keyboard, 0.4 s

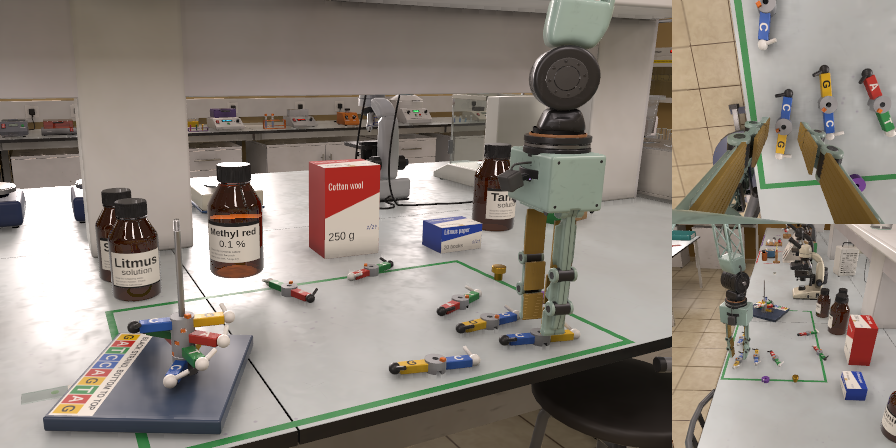R 310 345 852, 0 100 0, -20 0 98, 49. Base. Camera 1296, 0 24 97, 100 -1 0

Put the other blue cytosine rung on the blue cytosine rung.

> f20
